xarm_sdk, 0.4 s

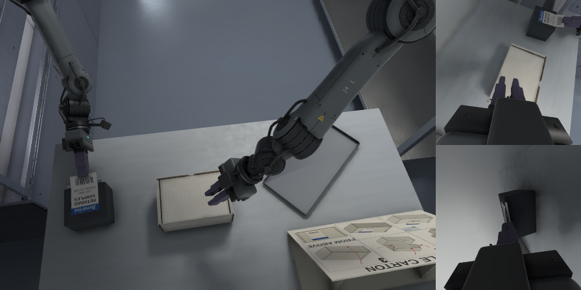R 400 -224 935, 92 31 -24, -23 -8 -97, 0. L 451 169 1012, 29 -59 -76, -90 -44 0, 16. Base. Camera 691 207 1792, -45 -5 -89, -12 99 0
right.set_servo_cartesian([400.2, -223.8, 935.1, -103.9, -0.1, -71.2])
right.set_gripper_position(2)
left.set_servo_cartesian([450.7, 169.0, 1011.9, -179.7, -40.8, -64.1])
left.set_gripper_position(143)
base.move(0.0, 0.0, 0.0)

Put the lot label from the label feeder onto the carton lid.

right.set_servo_cartesian([399.4, -222.4, 959.3, -104.0, -0.1, -71.3])
right.set_gripper_position(0)
left.set_servo_cartesian([450.6, 169.0, 1011.9, -179.8, -40.7, -63.9])
base.move(0.0, 0.2, 0.0)
